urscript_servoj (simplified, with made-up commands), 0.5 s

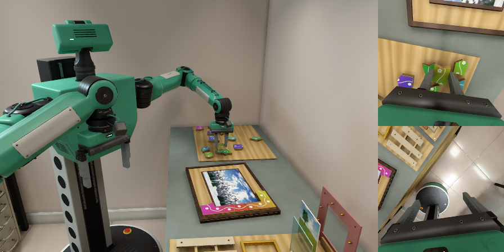R joints 85 49 -58 123 -77 115 -104, 448 -224 292, 0 -1 -100, 0 -100 1, 110. L joints 74 101 -89 124 84 -77 -25, 353 519 71, -1 0 -100, -76 -65 1, 38. Torso joints 556. Base. Camera 981 -581 638, -57 75 -35, 80 60 -1
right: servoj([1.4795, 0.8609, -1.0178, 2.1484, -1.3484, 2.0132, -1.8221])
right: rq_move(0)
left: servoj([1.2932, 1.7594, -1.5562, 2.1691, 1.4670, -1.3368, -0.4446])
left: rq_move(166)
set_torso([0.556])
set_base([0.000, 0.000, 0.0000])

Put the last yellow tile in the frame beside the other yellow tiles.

right: servoj([1.4782, 0.8625, -1.0174, 2.1511, -1.3485, 2.0118, -1.8215])
left: servoj([1.3556, 1.3626, -1.5375, 1.9968, 1.4563, -1.4329, -0.1869])
left: rq_move(190)
set_torso([0.557])
set_base([0.000, 0.000, -0.0004])
